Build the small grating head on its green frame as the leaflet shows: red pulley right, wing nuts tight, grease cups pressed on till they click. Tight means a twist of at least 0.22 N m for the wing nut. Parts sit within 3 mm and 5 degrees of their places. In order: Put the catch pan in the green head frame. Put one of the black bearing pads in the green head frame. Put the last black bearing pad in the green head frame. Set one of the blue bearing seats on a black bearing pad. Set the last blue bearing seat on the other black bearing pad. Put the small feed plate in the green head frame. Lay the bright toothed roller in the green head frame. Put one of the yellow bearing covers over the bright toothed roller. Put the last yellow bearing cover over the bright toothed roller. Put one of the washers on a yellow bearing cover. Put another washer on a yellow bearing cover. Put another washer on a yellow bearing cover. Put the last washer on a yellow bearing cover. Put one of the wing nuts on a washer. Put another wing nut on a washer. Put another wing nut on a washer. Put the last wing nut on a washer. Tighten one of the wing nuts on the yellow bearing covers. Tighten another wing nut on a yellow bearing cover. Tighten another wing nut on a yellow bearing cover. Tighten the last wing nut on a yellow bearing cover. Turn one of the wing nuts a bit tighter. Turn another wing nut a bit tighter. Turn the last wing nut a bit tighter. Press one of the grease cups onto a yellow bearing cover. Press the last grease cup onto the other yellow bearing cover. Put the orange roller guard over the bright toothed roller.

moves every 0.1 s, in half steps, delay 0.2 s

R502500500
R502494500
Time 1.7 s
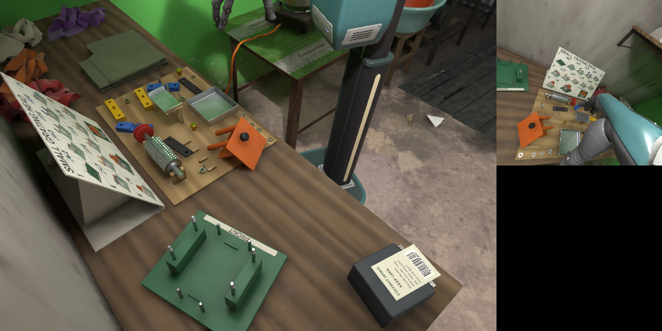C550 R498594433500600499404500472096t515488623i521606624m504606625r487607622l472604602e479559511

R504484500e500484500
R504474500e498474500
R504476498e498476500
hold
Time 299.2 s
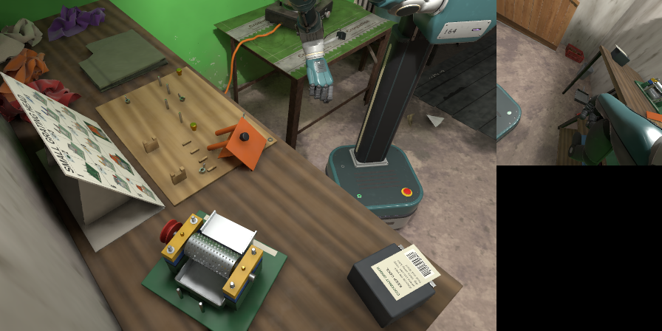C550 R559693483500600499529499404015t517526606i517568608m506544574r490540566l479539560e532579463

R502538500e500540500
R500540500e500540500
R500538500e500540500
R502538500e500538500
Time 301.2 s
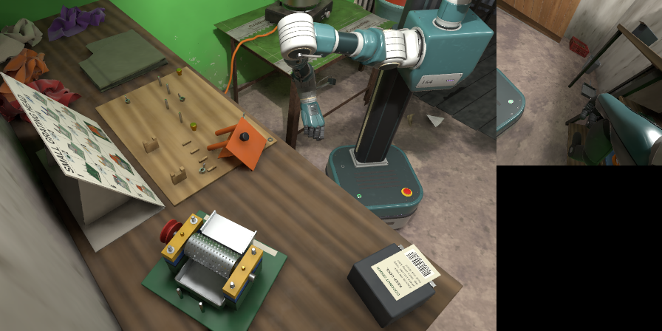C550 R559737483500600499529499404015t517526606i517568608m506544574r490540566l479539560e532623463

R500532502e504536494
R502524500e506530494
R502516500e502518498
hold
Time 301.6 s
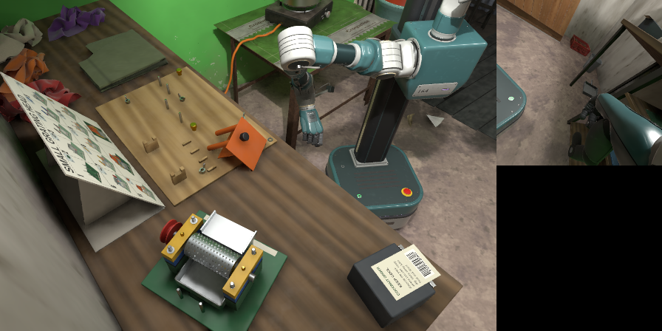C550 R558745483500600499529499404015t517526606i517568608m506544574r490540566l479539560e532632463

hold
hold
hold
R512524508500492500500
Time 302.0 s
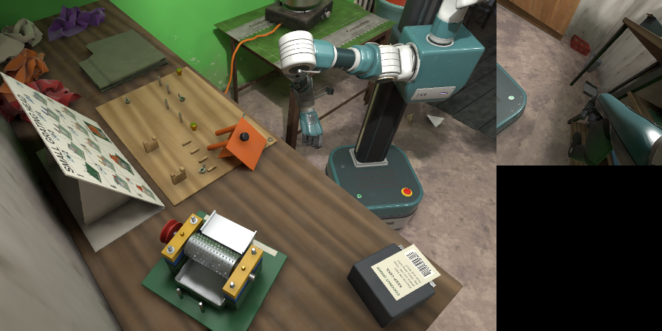C550 R558747483500600499529499404015t517526606i517568608m506544574r490540566l479539560e533634462

R522546517500486500500
R531560525500480500500
R537562533500478500500
R547562541500476500500
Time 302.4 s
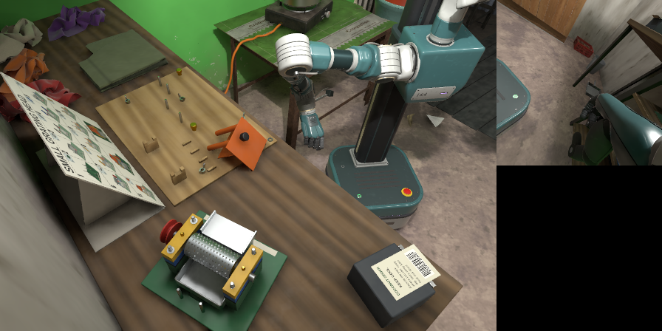C550 R561752485500600499534499406015t517526606i517568608m506544574r490540566l479539560e530638465

R553562547500474500500
R559564553502472500500
R565562554502470500500
R569562556500468500500
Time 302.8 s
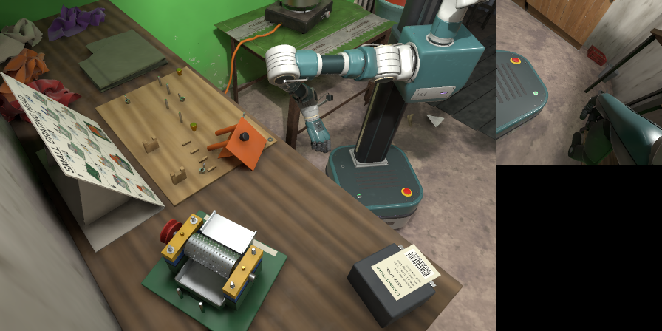C550 R570766493500600499550499414015t517526606i517568608m506544574r490540566l479539560e524654476

R571562558500468500500
R571564556502470500500
R571566552502470500500
R569570548502468500500
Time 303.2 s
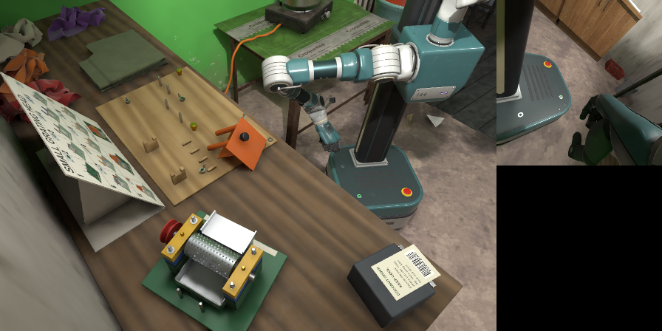C550 R585780505500600499569499427015t517526606i517568608m506544574r490540566l479539560e522671489

R567572542500470500500
R559574533500480500500
R553576527502488500500
R542576519
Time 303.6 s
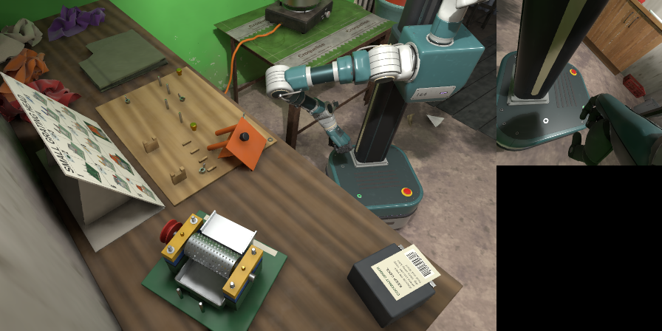C550 R599795516500600499583499445015t517526606i517568608m506544574r490540566l479539560e526689502

R532574511
R520568505
R512558504
R506534500
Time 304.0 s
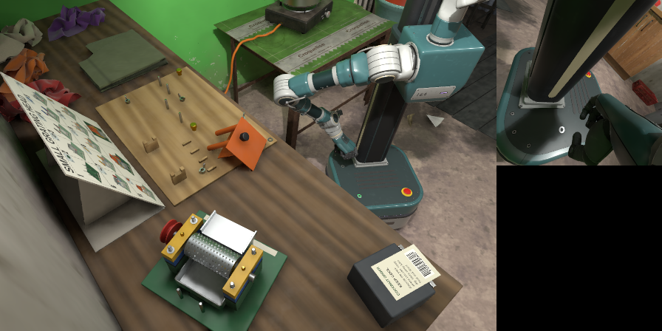C550 R609811520500600500586500449015t517526606i517568608m506544574r490540566l479539560e534704509

R502512500
hold
hold
hold
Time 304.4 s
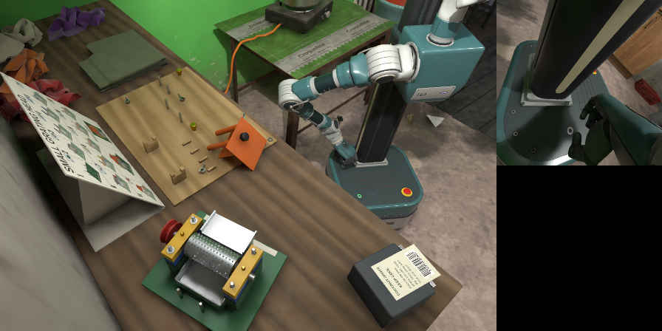C550 R610820520500600500586500449015t517526606i517568608m506544574r490540566l479539560e538710511

hold
hold
R500500498
hold
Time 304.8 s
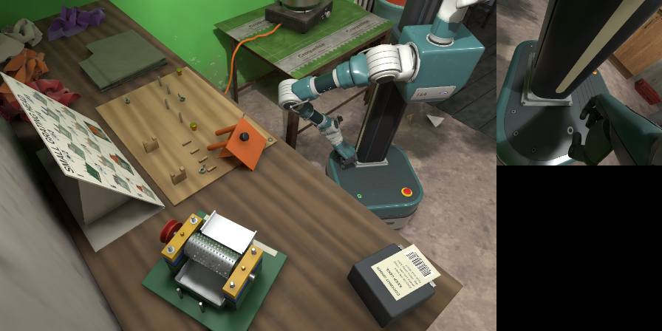C550 R610819521500600500586500449015t517526606i517568608m506544574r490540566l479539560e538710511

hold
hold
hold
hold
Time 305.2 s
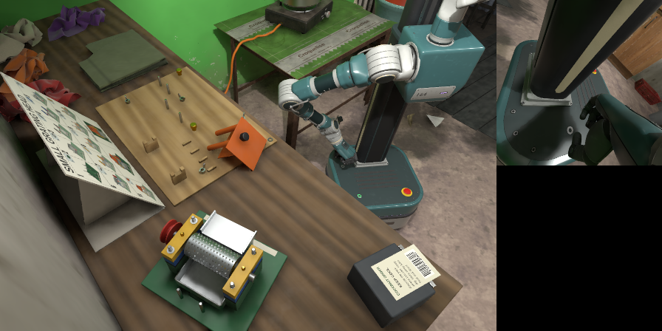C550 R610820520500600500586500449015t517526606i517568608m506544574r490540566l479539560e538710511

R500504500
R500510500
R502512498
R502510498
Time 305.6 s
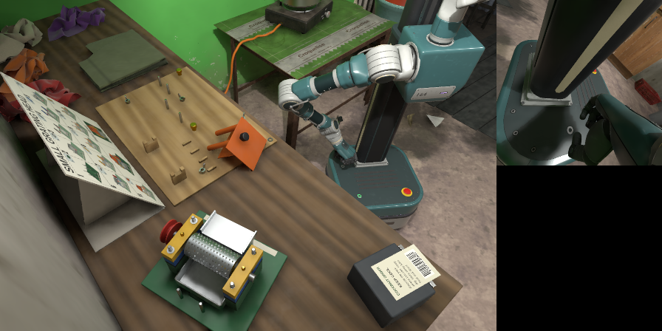C550 R610820520500600500586500449015t517526606i517568608m506544574r490540566l479539560e538710511

R502510500
R500512500
R500512498
R500510500
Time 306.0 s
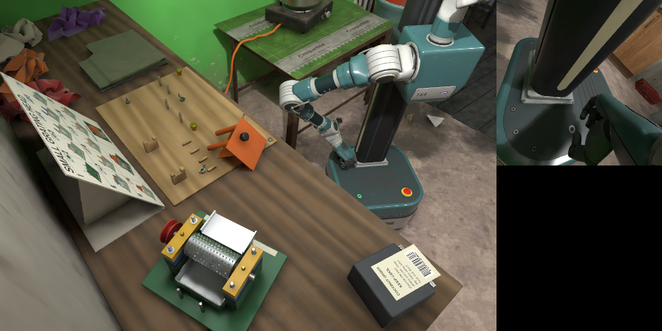C550 R610822520500600500586500449015t517526606i517568608m506544574r490540566l479539560e539711511

R502510500
R502512500
R502512500
R500512500
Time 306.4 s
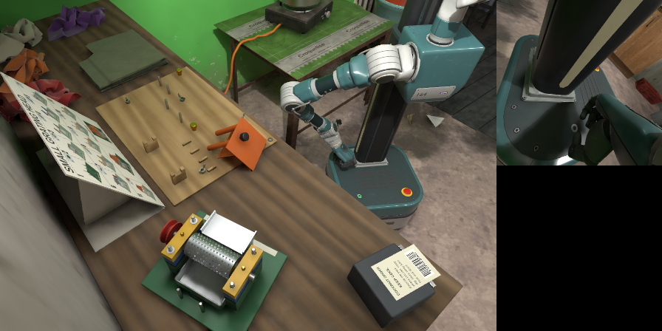C550 R610825520500600500586500449015t517526606i517568608m506544574r490540566l479539560e540713511

R500510498
R500510498
hold
hold
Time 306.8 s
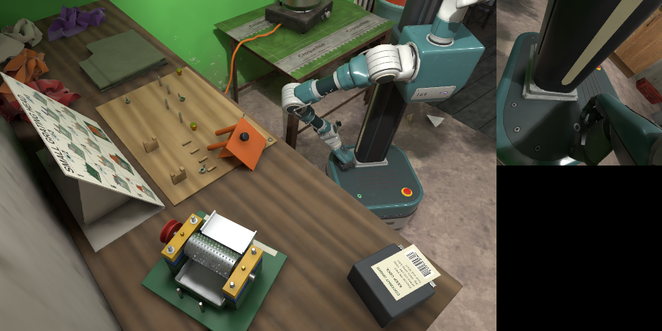C550 R610827520500600500586500449015t517526606i517568608m506544574r490540566l479539560e541714511

hold
hold
R502502500
R504502500
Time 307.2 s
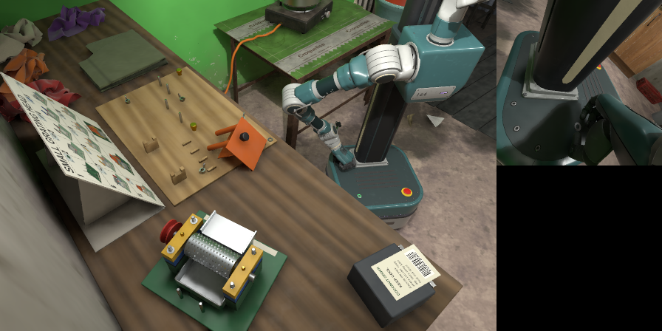C550 R610828520500600500586500449015t517526606i517568608m506544574r490540566l479539560e542715511

R504502500
Re503494522
R502500498e505486546
Re507482556
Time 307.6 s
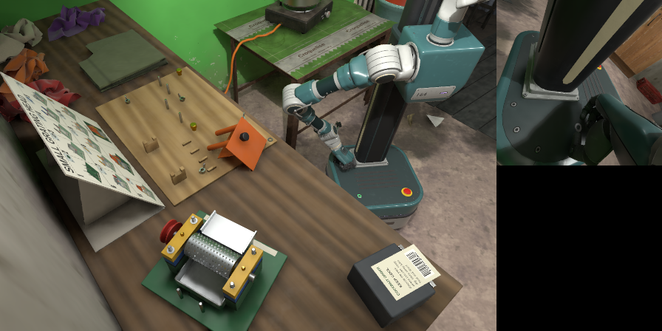C550 R610829520500600500586500449015t517526606i517568608m506544574r490540566l479539560e542715512

Re511484556
R500500500498500500500e515486554
R500500498e517486550
Re519488544
